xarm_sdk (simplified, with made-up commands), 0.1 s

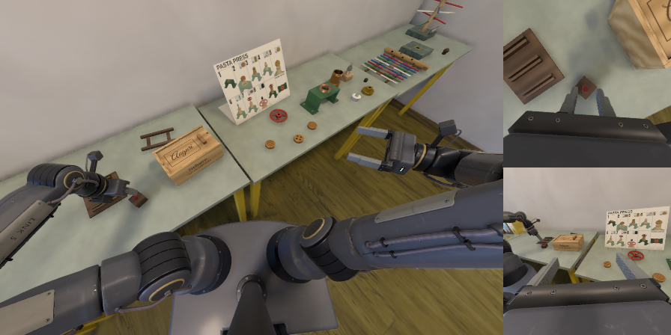R 310 -331 275, 57 80 -21, 80 -59 -6, 110. L 302 414 88, 24 -2 -97, -7 -100 0, 35. Base. Camera 37 -6 649, 51 -5 -86, -9 -100 0
right.set_servo_cartesian([309.8, -330.9, 274.7, -164.6, -77.2, 38.7])
right.set_gripper_position(850)
left.set_servo_cartesian([302.2, 414.4, 88.1, 179.9, -13.9, -3.9])
left.set_gripper_position(272)
base.move(0.0, 0.0, 0.0)

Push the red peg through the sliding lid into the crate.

right.set_servo_cartesian([310.3, -330.9, 274.5, -164.4, -77.3, 38.5])
left.set_servo_cartesian([299.0, 417.9, 79.7, 180.3, -13.4, -3.2])
base.move(-0.1, 0.1, 0.0)
